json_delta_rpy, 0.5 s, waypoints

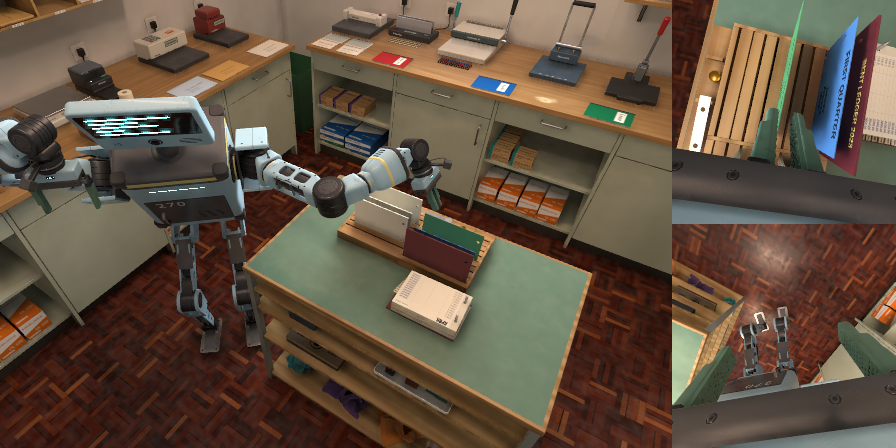R 381 -202 434, 0 0 -100, 0 -100 0, 110. L 280 828 210, 33 38 -87, 75 -67 -1, 14. Base. Camera 1314 334 1166, -72 11 -69, 15 99 0

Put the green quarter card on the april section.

{"right": {"position": {"x": 0.2, "y": -0.4, "z": -0.2}}, "left": {"position": {"x": -3.8, "y": -2.2, "z": -83.2}, "rotation": {"roll": -0.4, "pitch": 0.2, "yaw": 0.0}}, "base": {"forward": 0.1, "left": 0.0, "turn_left": 0.0}}
